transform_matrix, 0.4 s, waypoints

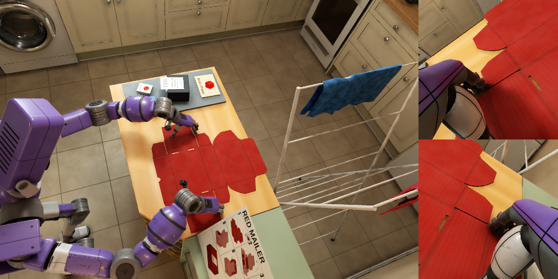R 709 -193 821, -7 4 -100, 99 -14 -8, 96, tips 15 -12 123, 21 106 124, 4 105 126, -13 107 122. L 727 183 820, -8 -5 -100, -100 3 8, 96, tips 15 12 123, 21 -106 124, 4 -108 125, -13 -107 122. Base. Camera 486 -489 1986, 26 45 -86, 94 -33 11
right matrix: 0.147 0.987 -0.070 0.709 0.989 -0.145 0.037 -0.193 0.026 -0.075 -0.997 0.821; gripper: 0.096; thumb: 0.015 -0.012 0.123; index: 0.021 0.106 0.124; middle: 0.004 0.105 0.126; ring: -0.013 0.107 0.122
left matrix: -0.025 -0.997 -0.079 0.727 -0.998 0.029 -0.051 0.183 0.053 0.077 -0.996 0.820; gripper: 0.096; thumb: 0.015 0.012 0.123; index: 0.021 -0.106 0.124; middle: 0.004 -0.108 0.125; ring: -0.013 -0.107 0.122
base: 0.000 0.000 0.000

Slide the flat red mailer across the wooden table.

right matrix: 0.121 0.990 -0.072 0.675 0.992 -0.118 0.043 -0.195 0.034 -0.077 -0.996 0.819; middle: 0.004 0.110 0.125
left matrix: -0.025 -0.997 -0.079 0.691 -0.998 0.029 -0.051 0.183 0.053 0.077 -0.996 0.818; middle: 0.004 -0.111 0.125
